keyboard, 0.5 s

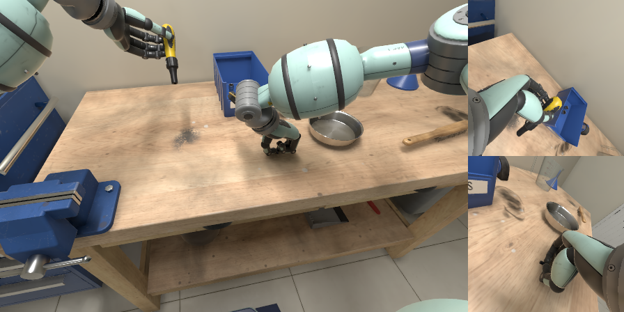R 119 418 432, 0 100 1, 93 0 37, 0, tips 18 37 106, 20 53 108, 6 43 72, -10 40 64. L -156 159 541, 80 40 45, 60 -56 -57, 19, tips 17 -36 125, 23 -72 126, 4 -69 128, -12 -65 122. Camera 1296, 0 70 71, 100 0 0

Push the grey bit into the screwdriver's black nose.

R> a41 r55 s8 i4 q5 j13 thumb 0 2 -2 index 0 -3 -2 middle 0 0 -2 ring 0 1 -2 L> x15
